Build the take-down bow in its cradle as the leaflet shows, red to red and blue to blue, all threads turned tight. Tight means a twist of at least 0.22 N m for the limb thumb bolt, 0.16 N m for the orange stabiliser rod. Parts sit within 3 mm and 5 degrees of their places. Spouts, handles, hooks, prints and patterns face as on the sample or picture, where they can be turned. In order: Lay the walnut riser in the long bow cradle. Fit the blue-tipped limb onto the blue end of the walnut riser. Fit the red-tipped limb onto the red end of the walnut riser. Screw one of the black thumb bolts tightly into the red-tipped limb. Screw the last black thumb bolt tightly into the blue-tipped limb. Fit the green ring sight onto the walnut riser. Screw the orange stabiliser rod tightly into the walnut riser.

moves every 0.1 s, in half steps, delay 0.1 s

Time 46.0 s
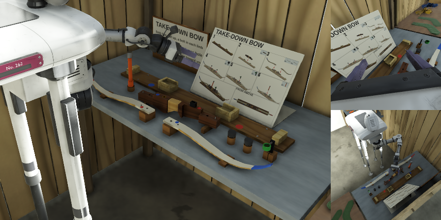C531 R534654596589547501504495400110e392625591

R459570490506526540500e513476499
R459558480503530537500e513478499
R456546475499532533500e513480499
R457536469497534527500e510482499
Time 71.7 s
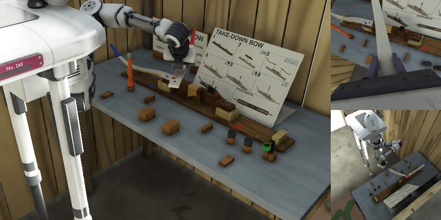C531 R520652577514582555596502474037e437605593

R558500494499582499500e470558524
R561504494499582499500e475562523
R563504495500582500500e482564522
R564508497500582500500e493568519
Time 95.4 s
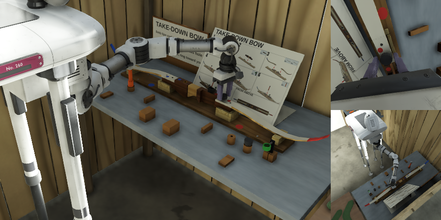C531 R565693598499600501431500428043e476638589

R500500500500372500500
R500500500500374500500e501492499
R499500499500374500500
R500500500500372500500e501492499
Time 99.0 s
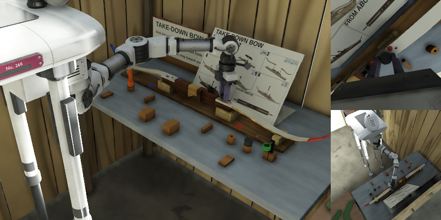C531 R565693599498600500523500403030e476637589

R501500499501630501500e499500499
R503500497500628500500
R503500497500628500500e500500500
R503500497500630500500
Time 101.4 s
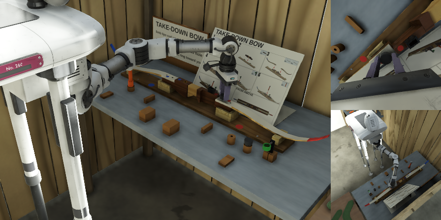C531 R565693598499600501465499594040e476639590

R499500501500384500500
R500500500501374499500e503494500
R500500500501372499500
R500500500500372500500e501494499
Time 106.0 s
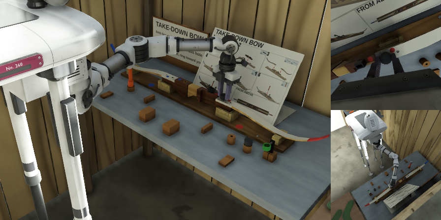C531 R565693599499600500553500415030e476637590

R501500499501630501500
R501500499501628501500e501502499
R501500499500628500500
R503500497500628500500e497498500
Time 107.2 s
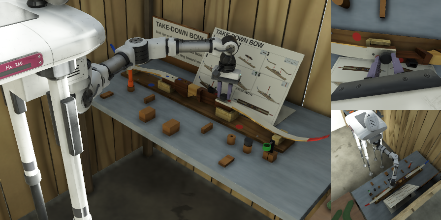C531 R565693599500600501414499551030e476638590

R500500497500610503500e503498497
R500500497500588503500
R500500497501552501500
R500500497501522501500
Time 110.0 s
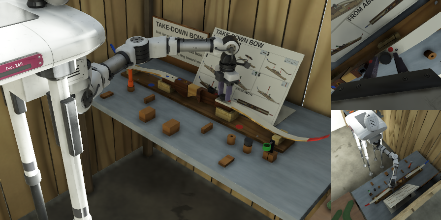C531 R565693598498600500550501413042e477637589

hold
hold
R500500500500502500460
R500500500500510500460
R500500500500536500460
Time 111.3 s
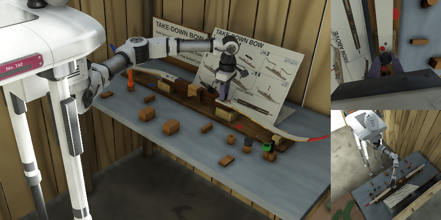C531 R565693598498600501438500421030e476638589

R501500499500628500500
R501500499500626500500e503500500
R501500499500624500500
R501500499500610500500
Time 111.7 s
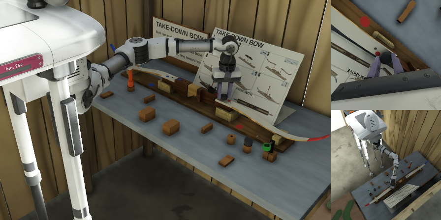C531 R565693598499600501400499498030e476638590

R501500499501590501500e504500499
R501500499501556501500
R501502499500526500500
hold
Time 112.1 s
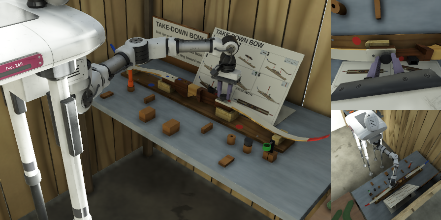C531 R565693599499600502416498554030e476638590

hold
R501502499500504500522
hold
hold
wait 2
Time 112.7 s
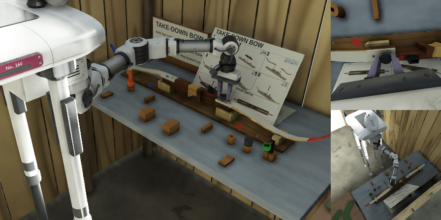C531 R565693598499600502417498556032e476638590

hold
R499496501
R499478501499500499500
R502460496499496499500
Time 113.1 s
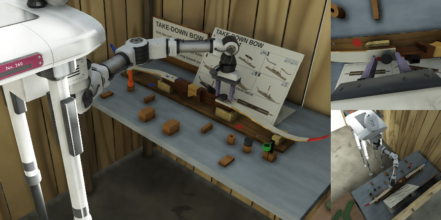C531 R565693598499600501418498557052e476638590

R509450474499478499500
R519456446499454501500e518474484
R528482420499430501500e530480479
R533508404500416500500e531494478
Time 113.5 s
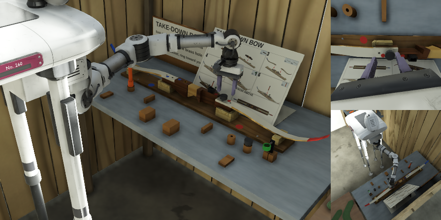C531 R567685593500600500410499544052e478635588

R536524396500410500500e538506474
R536526396500408500500e543508470
R536526396500406500500e545508466
R536526396500406500500e546508462
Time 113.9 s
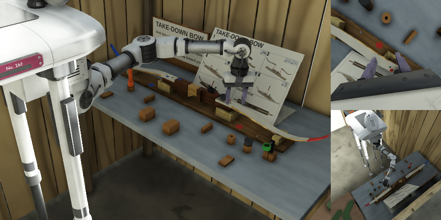C531 R574688574499600501401499485052e485634583

R536526396500406500500e549508456
R537524397500406500500e553510451
R534524400500410500500e547508450
R531522408500418500500
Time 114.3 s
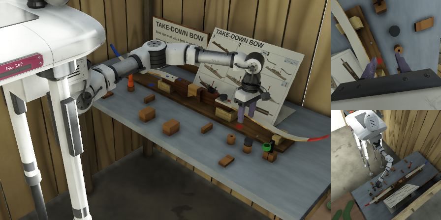C531 R582693553499600501430500428052e495636575

R524518428500434500500
R519512449500454500500
R510506475500476500500
R503502492499490499500
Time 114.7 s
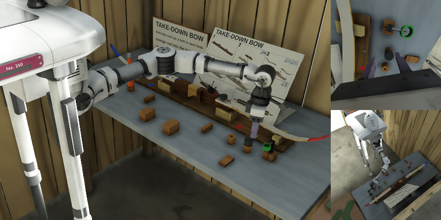C531 R587697538499600501470501405052e503638566

hold
R500500500
hold
R491506502
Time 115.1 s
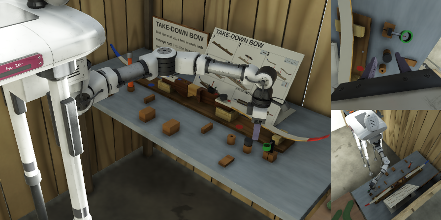C531 R587697537499600501475500403052e503638566

R477514507
R471528510
R475540508e485512522
R487544503
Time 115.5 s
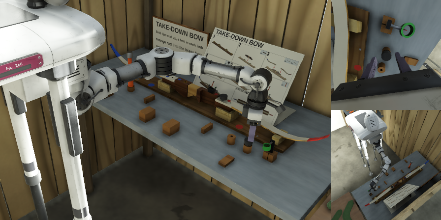C531 R583701538499600501474500403052e500640569

R496536501
R497524500
R500512500
R500504500
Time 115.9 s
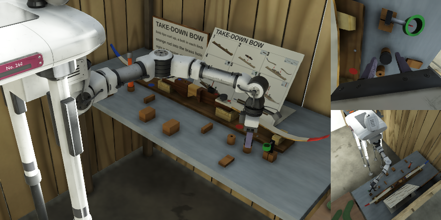C531 R582707538499600501474500403052e499642571

hold
hold
R500500500500502500460
R500500500500502500460
R500500500500500500460
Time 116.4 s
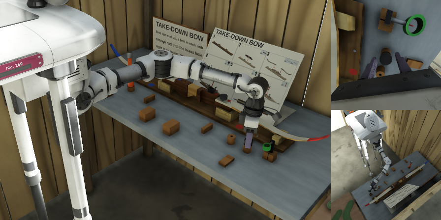C531 R582708538499600501474500404052e499643571

hold
hold
R500500500500500500461
hold
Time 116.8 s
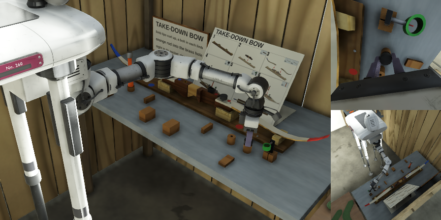C531 R582708538499600501474500403031e499643571

hold
R500486500
R500464500
R500434500
R499406501500498500500e500450497
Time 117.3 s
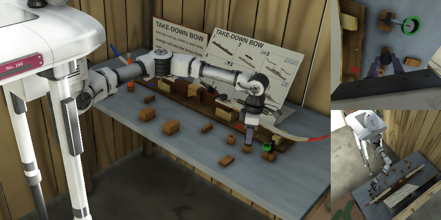C531 R582703538499600501474500403031e499641571

R487402522500480500500e484444512
R465424557500448500500e457454538
R443458590500420500500e434472561
R435478605499404501500e425484566
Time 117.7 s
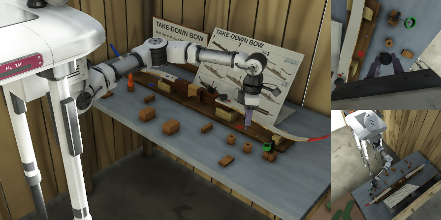C531 R578686545500600501497501400031e495632574

R432488608499400501500e421484562
R432492608500400503500e420484555
R432492608501400501500e418484549
R432488608500400500500e417486544
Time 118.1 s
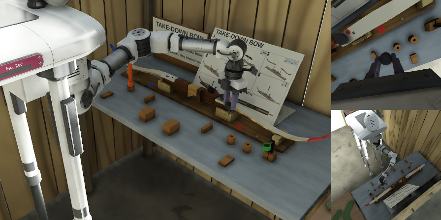C531 R564684567499600500561501421031e479629586

R432490608500400500500e417488539
R432490608500400500500e422486532
R432490608499400501500e426484525
R432490608500400500500e428486521
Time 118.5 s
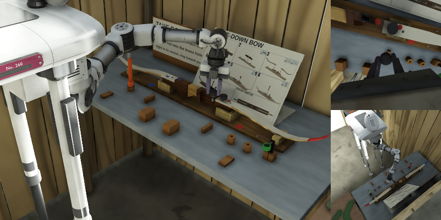C531 R550682588499600500598501479031e463626594

R434490609501400501500e434486516
R432490608501400501500e438486512
R432490608500400500500e441488509
R432494608500400500500e449486505
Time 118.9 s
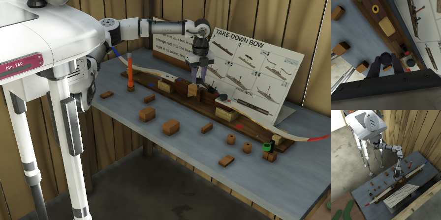C531 R536680610499600500588501547031e449623598

R434496609500400500500
R434500609500400500500
R434504606500402500500e469500504
R436506602501406501500e477500501
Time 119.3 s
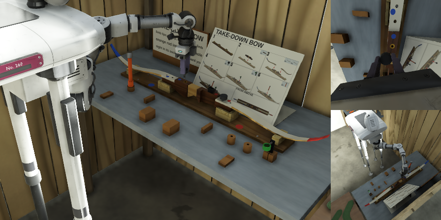C531 R522679631500600499537501593031e439622599

R445504589503420500500e486500502
R458504567503438500500e490502501
R473502542501460499500
R489500518500482500500
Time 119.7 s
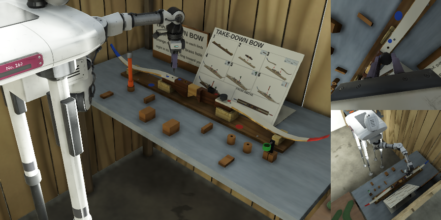C531 R511680647500600500485500599031e436622599

R498500504
hold
hold
R500516500500490500500
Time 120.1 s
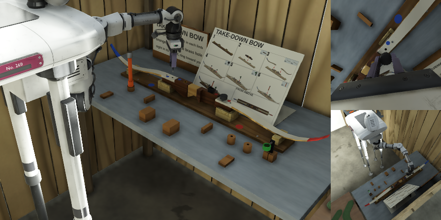C531 R511680649500600500481500598031e436622599

R499530499500480500500
R497536500500482500500
R499528501
R500520500
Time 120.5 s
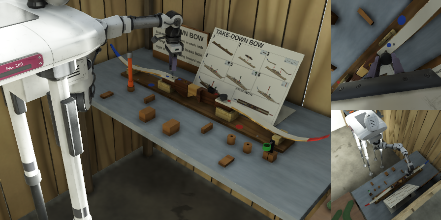C531 R510686649500600500471500596031e435624600

R501516499
hold
R500504500
hold
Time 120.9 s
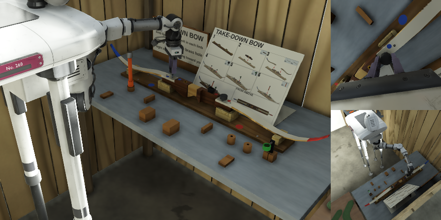C531 R510688649500600500472500596031e435626600

hold
R500508500
R500516500
R500522500
R500520500e500502500
R500516500
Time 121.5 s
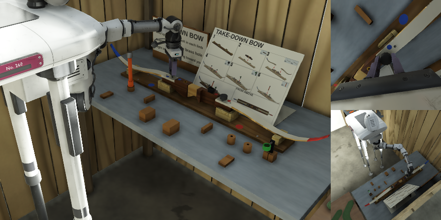C531 R511691649500600500472500596031e435627600

R500510500500504500500
R500506500500530500500
R500504500500562500500
R500504500500592500500e500510503
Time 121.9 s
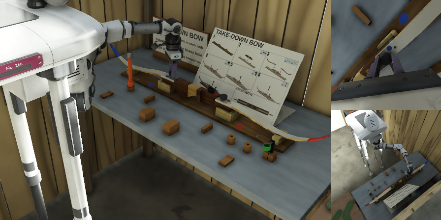C531 R510693649499600500478500598031e435628601

R500504500500610500500
R500504500500618500500e499508501
R500504500500620500500
R500504500500620500500
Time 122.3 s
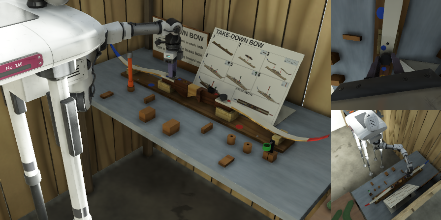C531 R510693649499600500547500588031e435630601

R500504500499620501500e500510500
R500504500499620501500
R500504500500622500500
R500504500500622500500e501506501
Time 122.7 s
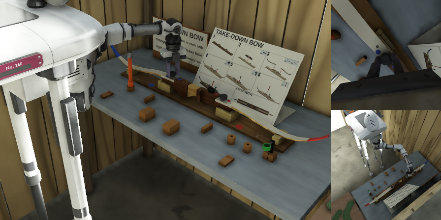C531 R511693649499600500597501526031e435632601

R500504500500620500500
R500504500500620500500
R500504500499620501500e503506500
R500504500500620500500
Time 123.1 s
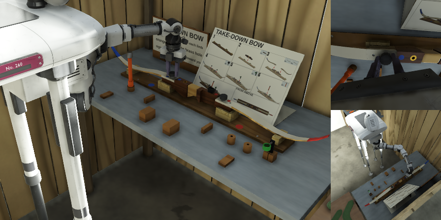C531 R511693649499600500584501446031e435634601

R500504500500620500500
R500504500500620500500e501506501
R500504500501620501500
R500504500501620501500
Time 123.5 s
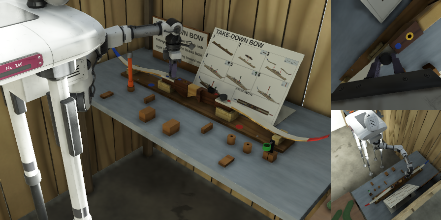C531 R511693649499600500517500401031e435635602

R500504500500620500500e499506501
R500504500500620500500
R500504500500620500500
R500504500500618500500e497502500
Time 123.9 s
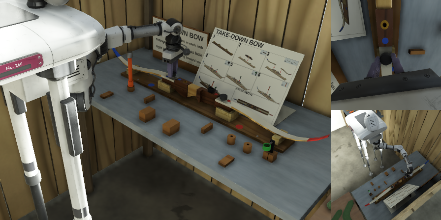C531 R511693649499600500438500421031e435636602

R500504500500618500500
R500504500500620500500
R500504500500620500500e499506501
R500504500500620500500
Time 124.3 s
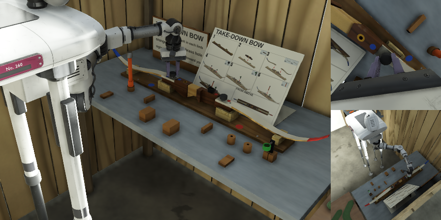C531 R511693649499600500400499492031e434637602

R500504500500616500500
R500504500500604500500e501504501
R500504500500586500500
R500504500500552500500
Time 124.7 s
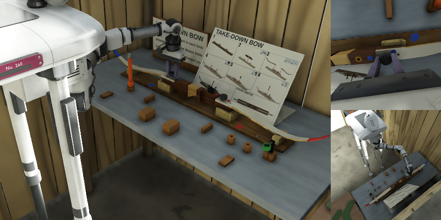C531 R511693649499600500424499565031e434638602

hold
hold
hold
R500502500500494500511
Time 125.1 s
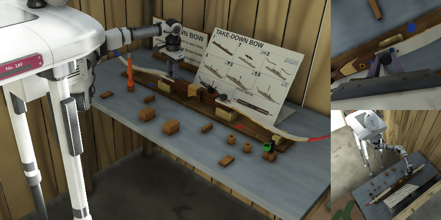C531 R511693649500600500441499581031e434638602

R501502501500484500500
R501502501500458500500
R501502501500432500500e503496500
R500500500500404500500
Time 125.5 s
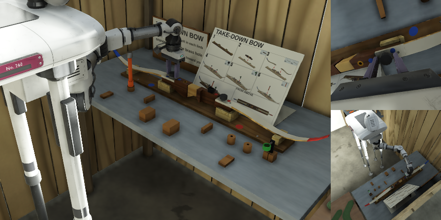C531 R511694649499600500427499569042e434638602

R500498500500384500500e503492500
R499500499500374500500
R500498500500372500500e503492500
R500500500500372500500
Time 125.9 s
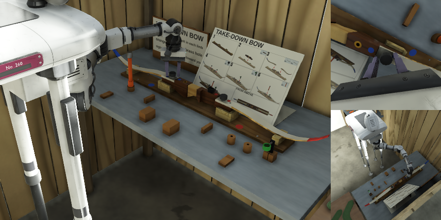C531 R511694649499600500400499496042e435637602

R500498500501372501500e500488497
R499500499500372500500
R500500500500374500500e501490499
R500502500500374500500
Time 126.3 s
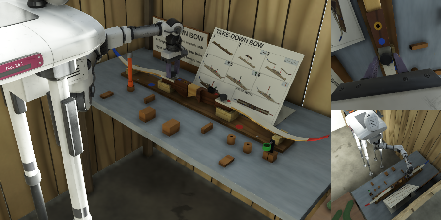C531 R511693649499600500440499420042e435636602

R500500500501372501500
R500500500500372500500e503496500
R500500500500372500500
R500498500500372500500e501490499
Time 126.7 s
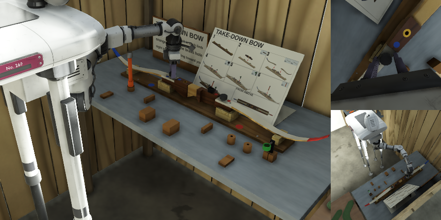C531 R511694649498600500524500403042e435635602

R501500499500372500500
R500500500500372500500e503492500
R500500500500372500500
R500498500500372500500e499488499
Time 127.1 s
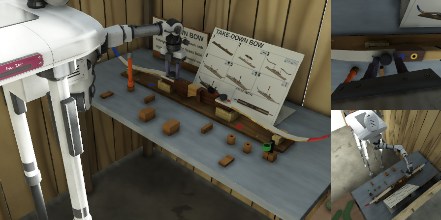C531 R511694649499600499591501458042e435634601

R500500500500372500500
R500500500500372500500e499488499
R500500500500374500500
R500500500501374501500e500486497
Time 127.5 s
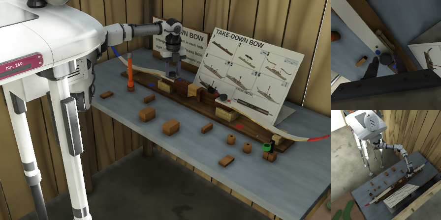C531 R511693649499600499590501544042e435632601

R500500500501372501500
R500500500500372500500e500486497
R500500500501376499500
R500498500501390499500
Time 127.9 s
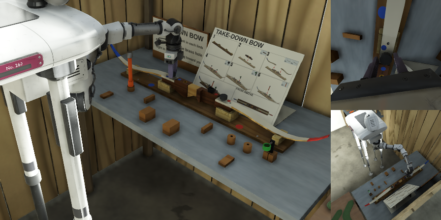C531 R511694649499600499524501597042e436630601

R500500500500412500500e501492499
R500500500500448500500
R500500500500480500500
hold
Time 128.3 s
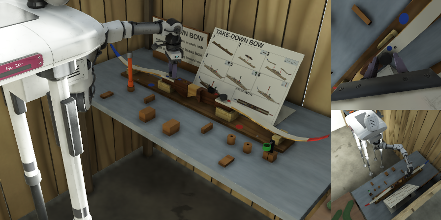C531 R511693649499600500472500596042e436628601

hold
hold
R501500501500504500460
R500500500500510500460
R500500500500534500460
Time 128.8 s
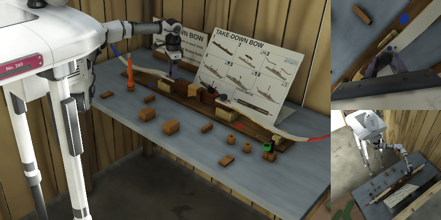C531 R511693649499600500473500596042e435628601

R500500500500564500462
R500500500500592500500e501504501
R500500500500608500500
R500500500500616500500
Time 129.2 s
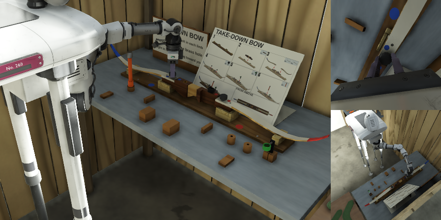C531 R511693649499600500512500599031e435629601

R500500500500618500500e500514503
R500500500500618500500
R500500500500620500500e504502502
R500500500499620501500
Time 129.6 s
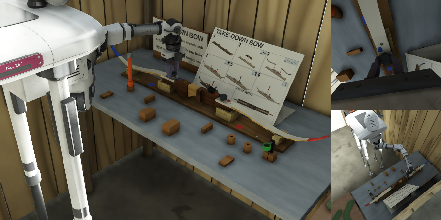C531 R511693649499600500580501560030e435632601

R500500500499618501500
R500500500500618500500e501506501
R500500500500618500500
R500500500500618500500
